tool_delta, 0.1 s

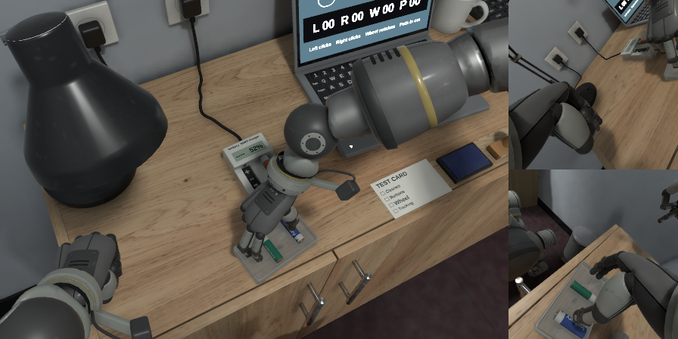R 46 642 267, 17 99 -3, -79 12 -61, 60, tips 13 5 104, 20 77 105, 5 78 105, -9 34 56, -18 33 50. L -168 557 184, -1 99 10, 7 10 -99, 0, tips 18 -37 67, 15 -40 105, 5 -37 63, -9 -34 56, -19 -33 50. Camera 684, 2 85 52, 100 -2 0

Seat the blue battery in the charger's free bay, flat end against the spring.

R499490498499497500481t500512500i500490500m500489500r500500500l501500499 L500500500t500500500i500501500m500500500r500500500l500500500
